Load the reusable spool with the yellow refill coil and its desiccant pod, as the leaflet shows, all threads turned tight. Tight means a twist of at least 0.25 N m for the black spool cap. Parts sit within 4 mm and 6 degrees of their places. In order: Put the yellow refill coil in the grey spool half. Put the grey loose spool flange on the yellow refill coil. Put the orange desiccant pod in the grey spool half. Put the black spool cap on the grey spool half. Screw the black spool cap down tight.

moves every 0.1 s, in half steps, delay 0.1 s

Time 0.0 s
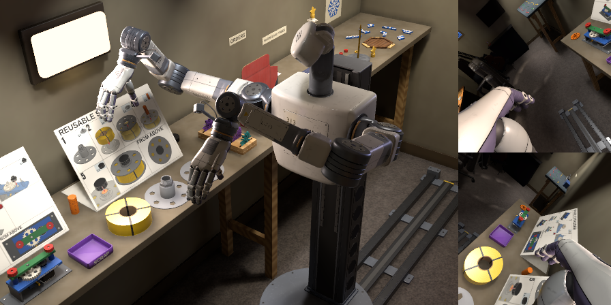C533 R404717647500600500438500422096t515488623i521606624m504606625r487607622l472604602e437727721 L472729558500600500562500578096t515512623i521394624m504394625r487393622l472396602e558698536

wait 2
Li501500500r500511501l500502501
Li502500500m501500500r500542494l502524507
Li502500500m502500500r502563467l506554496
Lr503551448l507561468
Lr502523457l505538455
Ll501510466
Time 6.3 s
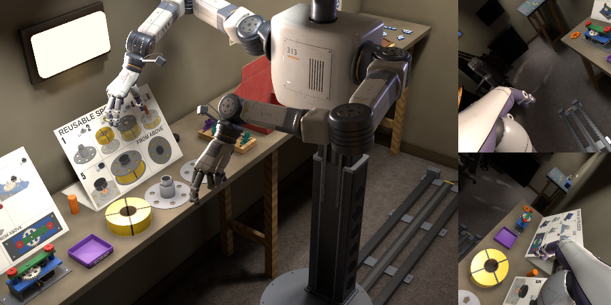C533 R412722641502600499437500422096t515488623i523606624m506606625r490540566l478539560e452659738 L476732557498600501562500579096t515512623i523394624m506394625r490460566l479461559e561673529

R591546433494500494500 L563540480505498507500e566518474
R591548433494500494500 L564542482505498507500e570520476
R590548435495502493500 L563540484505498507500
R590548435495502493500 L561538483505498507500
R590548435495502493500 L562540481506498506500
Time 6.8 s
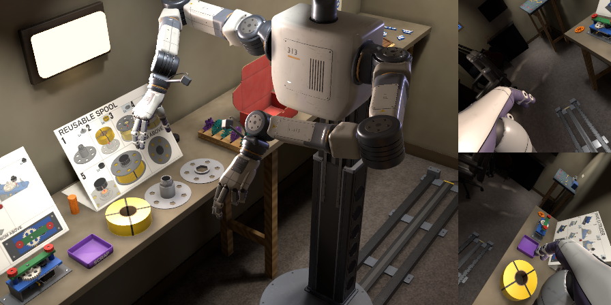C533 R434733624507600494436500423096t515488623i523606624m506606625r490540566l478539560e442669728 L491741553492600505560501580096t515512623i523394624m506394625r490460566l479461559e577679523

R592548431495502493500 L565542481506500506500
R589546432494502494500 L564540482505500507500
R591548433494502494500 L564542482505498507500e582518494
R590548435494502494500 L562540481505498507500
R590548435495502493500e481590401 L562540481505498507500
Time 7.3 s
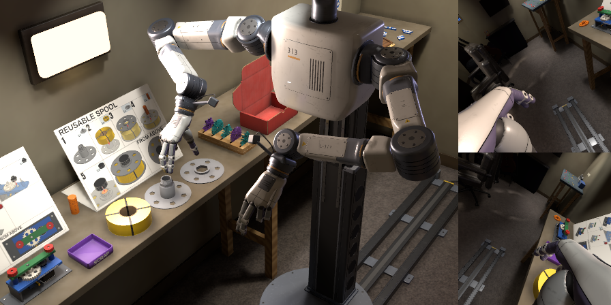C533 R456745608512599489435499424096t515488623i523606624m506606625r490540566l478539560e433689709 L506751549486599510560501580096t515512623i523394624m506394625r490460566l479461559e597684521

R591548433495502493500 L564540482505498507500
R591546433495500493500 L564542482506498506500
R591548433495502493500 L564542482506498506500
R590548435494502494500 L562540481505498507500
R590548435494502494500e537582406 L564540482505498507500e576502518
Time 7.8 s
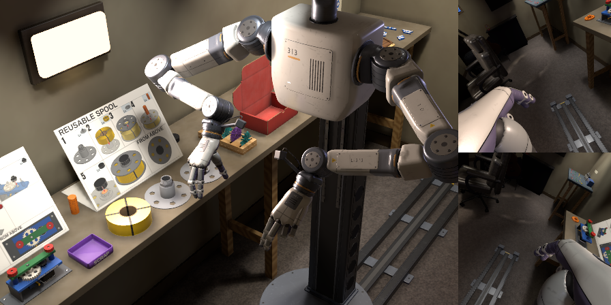C533 R477756591518597484434500425096t515488623i523606624m506606625r490540566l478539560e435712685 L521761544481597514558500581096t515512623i523394624m506394625r490460566l479461559e617688524

R590548435494500494500e542574409 L564540482505498507500
R590548435494500494500e549570413 L564540482505498507500
R590548435495502493500e557568419 L562542481505498507500
R591548433495502493500e564564423 L564540482505500507500
R590548435494502494500e568556428 L562540481505500507500
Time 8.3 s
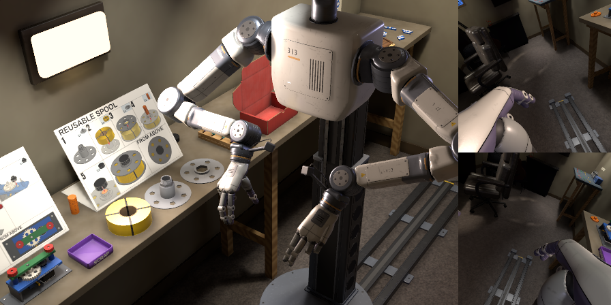C533 R499768575523595480433500426096t515488623i523606624m506606625r490540566l478539560e447728664 L536771540474595517557500582096t515512623i523394624m506394625r490460566l479461559e634688530

R590548435494502494500e573550432 L564540482505498507500
R587546436494502494500e573542437 L559538484505498507500
R581542442495502493500e569536444 L551534486504498505500
R570538449494502494500e560528455 L540526490504498505500
R542522468 L523514492
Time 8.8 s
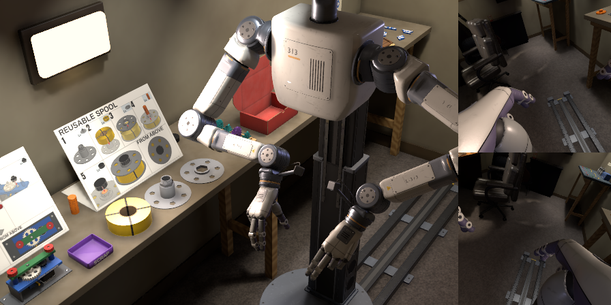C533 R520778560527593475432500427096t515488623i523606624m506606625r490540566l478539560e464738649 L549779537469593521556500583096t515512623i523394624m506394625r490460566l479461559e645687537

R517510486
hold
hold
L499500502
Re509512512
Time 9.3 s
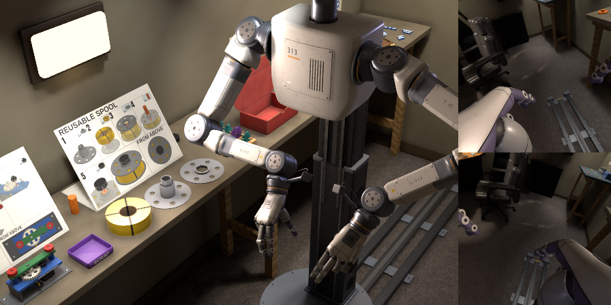C533 R522780559527593474432500427096t515488623i523606624m506606625r490540566l478539560e466739648 L550780536469593521556500583096t515512623i523394624m506394625r490460566l479461559e646687537

Re532530529
Re553546545
R502500501e565548549
Re572546548
R500500500500500500500e577542546
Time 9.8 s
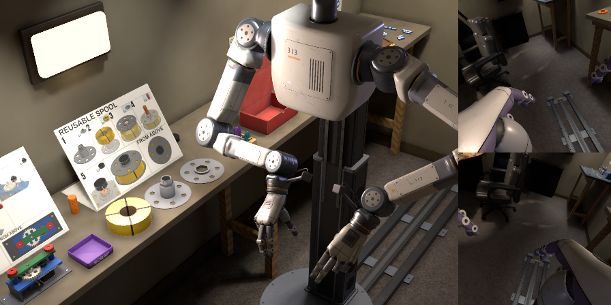C533 R522780559527593475432500427096t515488623i523606624m506606625r490540566l478539560e477748656 L550780536469593521556500583096t515512623i523394624m506394625r490460566l479461559e646687537

Re583538545
Re585530541
Re581524535
hold
Re527506510
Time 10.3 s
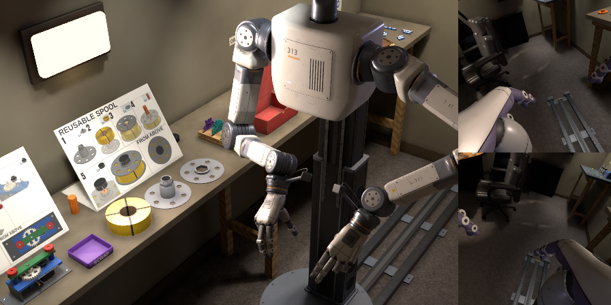C533 R522780559528593475432500427096t515488623i523606624m506606625r490540566l478539560e496755665 L550780536469593521556500583096t515512623i523394624m506394625r490460566l479461559e646687537

hold
hold
hold
hold
B501500498
B502500493
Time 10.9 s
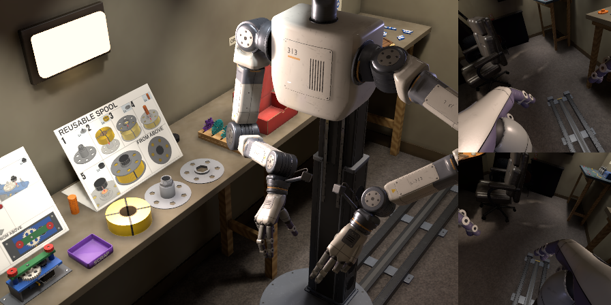C533 R522780559527593475432500427096t515488623i523606624m506606625r490540566l478539560e497755665 L550780536469593521556500583096t515512623i523394624m506394625r490460566l479461559e645687537

B504500485
B507500478
B509500471
B511500464
B514501457
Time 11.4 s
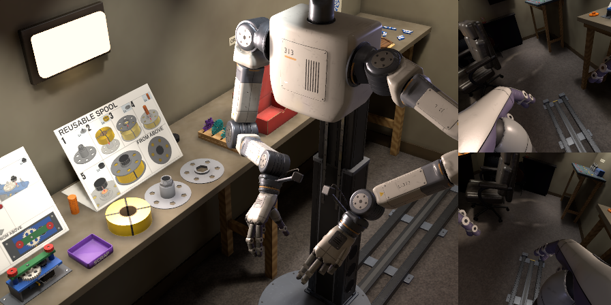C533 R512780560525593472426500433096t515488623i523606624m506606625r490540566l478539560e495755668 L538780535471593524563500578096t515512623i523394624m506394625r490460566l479461559e633687528

B517502451
B519502445
B521503439
B523505434
B525506429
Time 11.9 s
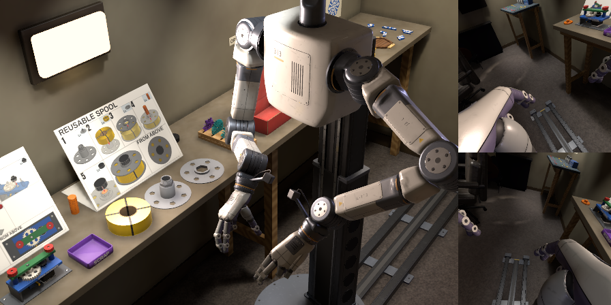C533 R488780564519593468414500449096t515488623i523606624m506606625r490540566l478539560e494755673 L509780534476593529577500563096t515512623i523394624m506394625r490460566l479461559e600687508

B527508426
B529510421
B530512418
B531515415
B531518412
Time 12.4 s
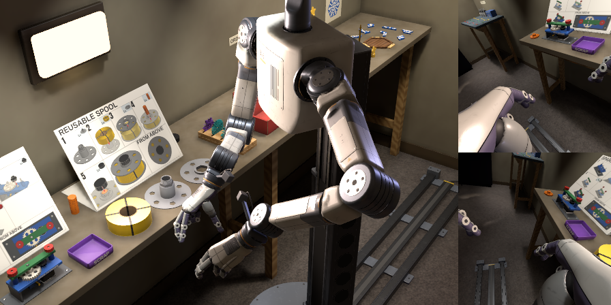C533 R458780574509593464403500475096t515488623i523606624m506606625r490540566l478539560e495755677 L470780540485593535592500539096t515512623i523394624m506394625r490460566l479461559e551687489

B530520412
B530522411
R502500501 B529524410
B527525412
B525527412
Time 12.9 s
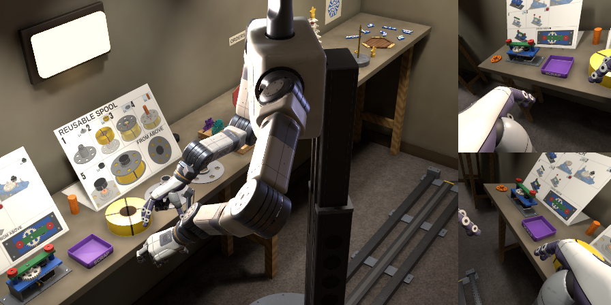C533 R433780589498593463400500507096t515488623i523606624m506606625r490540566l478539560e500755676 L433780553497593538600500508096t515512623i523394624m506394625r490460566l479461559e494687479

B522528413
B520528413
B518528417
B515528420
B512526424
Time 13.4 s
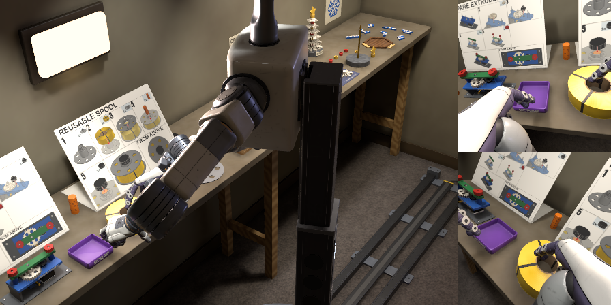C533 R418780606487593465407500536096t515488623i523606624m506606625r490540566l478539560e508755669 L408780572509593537598500478096t515512623i523394624m506394625r490460566l479461559e444687484

B510525427
B508523432
B506521437
B504519443
B503517450
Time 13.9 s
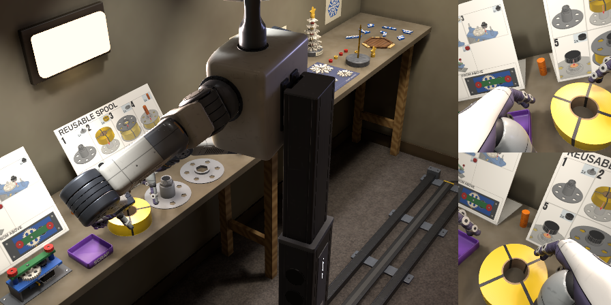C533 R415780621479593469418500557096t515488623i523606624m506606625r490540566l478539560e517755662 L396780590517593534590500456096t515512623i523394624m506394625r490460566l479461559e411687496

B502515455
B501512462
B501509469
B501507475
B500505483
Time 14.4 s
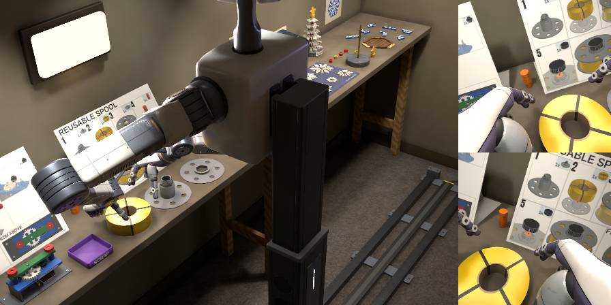C533 R415780630475593472426500567096t515488623i523606624m506606625r490540566l478539560e522755656 L393780601521593531583500445096t515512623i523394624m506394625r490460566l479461559e395687506

B499503490
hold
hold
hold
hold
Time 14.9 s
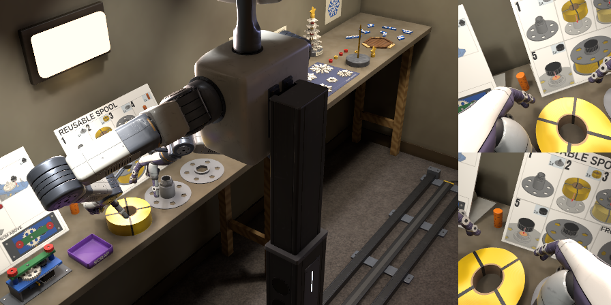C533 R416780631474593473427500569096t515488623i523606624m506606625r490540566l478539560e523755655 L394780603521593531582500443096t515512623i523394624m506394625r490460566l479461559e394687507

R495524497 L496524498
R491546491 L495546493
R491564488500498500500 L495564493
R490562490 L495562497500498500500
R492562493 L499562502
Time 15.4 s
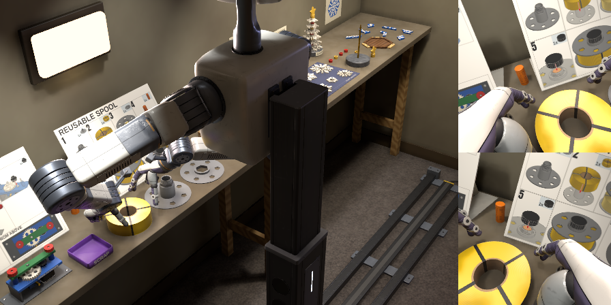C533 R414790629475593473427500568096t515488623i523606624m506606625r490540566l478539560e523755653 L393790602522593531582500443096t515512623i523394624m506394625r490460566l479461559e393693510

R495552493 L503552506
R494534490e492500493 L509534509
R489514483e486498492 L512512516
R484502483 L514500517
R486498483 L514498517
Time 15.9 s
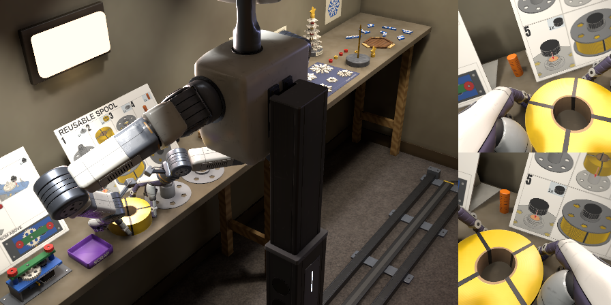C533 R412797626475593473427500568096t514487623i523606624m506606625r490540566l478539560e521755651 L394797604521593531583500444096t513513623i523394624m506394625r490460566l479461559e393699514

Ri501500500 L509500512i501500500
R495498493t503501501 Lt504499501
Rt505502501
Rt506502501i503497501 Lt506498501i503502501
Rt506502501 Lt507497501i503503501
Rt506502501
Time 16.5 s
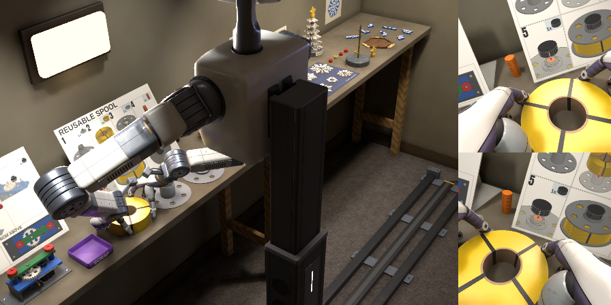C533 R411797626475593473427500568096t513487622i523607624m506606625r490540566l478539560e521755650 L395797605521593531583500444096t512514622i523392623m506394625r490460566l479461559e393699514

R497490494t506503501i503497501 L506492506t507497502i503504502e494494506
R497474494t506503501 L506476506t507497502e493484501
R497454494t507503501i503496501 L505454507i503505502e495474493
R496434495 L508436507t508494502e498464483
R497420496 L509426509t507492503e498460483
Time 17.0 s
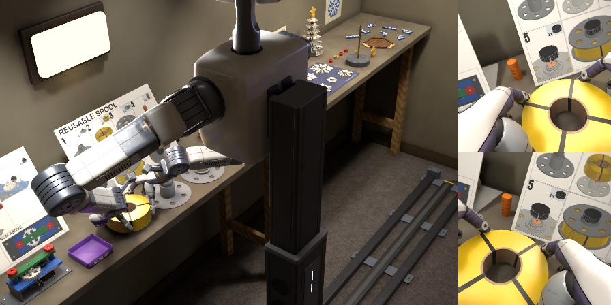C533 R412791626475593473427500568096t514487622i523606624m506606625r490540566l478539560e520755651 L395791605521593531583500444096t514516621i524392624m506394625r490460566l479461559e392695513

R504416502t507504502i503494502 L515424515t507491503i502506502e498464487
R515426515 L526430528t507491503e494476499
R528440536t508505502i503492503 L540442549t508491503i502507502e486496522
R545458556i502489503 L554458568e476516548
R558476570i502488503 L568476584t508491503i502507502e468534576
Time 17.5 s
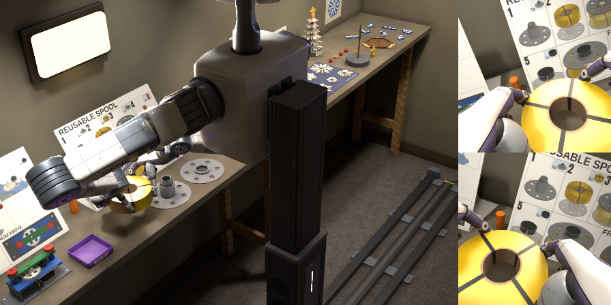C533 R417776633475593473427500568096t514485622i524606624m506606625r490540566l478539560e523755656 L400777611521593531583500444096t515514622i524393624m506394625r490460566l479461559e390690514

R564488575t508507502i502487503 L573488592
R565494578i502487503 L575494593t507490503i502507502
R564494575t507508502i502485504 L574496590t508490503
R561496569t508509502e569478558 L570496585i502508502e488550607
R552496560e560476553 L561496576t508490503i502510503e493540598
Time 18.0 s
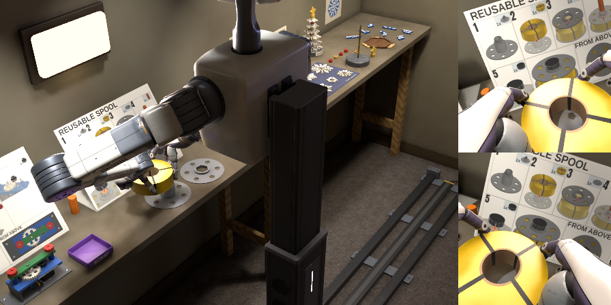C533 R432776652474593473427500569096t515485622i524605624m506606625r490540566l478539560e541752670 L416776631522593531583499444096t515514622i524394624m506394625r490460566l479461559e385702535

R542496548t508508502i502487503e549476544 L552496564t508489503i501512503e498532583
R530494532t508506501 L540496549i501513504e502526560
R514494512t508505501 L524496527i501514504e502514535
Li502515504
Rt509505501 Lt508490503i502514503
